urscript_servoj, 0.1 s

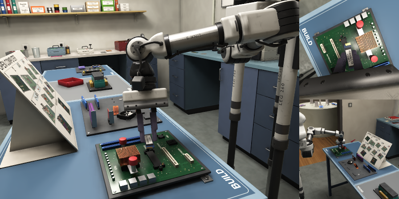R joints -79 107 98 99 93 85 -105, 697 329 68, 3 34 -94, 100 -9 0, 20. Torso joints 639. Base. Camera 805 848 335, -21 -93 -30, -97 23 -5
servoj([-1.3743, 1.8697, 1.7082, 1.7356, 1.6305, 1.4799, -1.8393])
rq_move(210)
set_torso([0.639])
set_base([0.000, 0.000, 0.0000])

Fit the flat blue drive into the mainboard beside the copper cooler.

servoj([-1.3649, 1.8434, 1.7522, 1.6790, 1.6387, 1.4927, -1.9525])
rq_move(255)
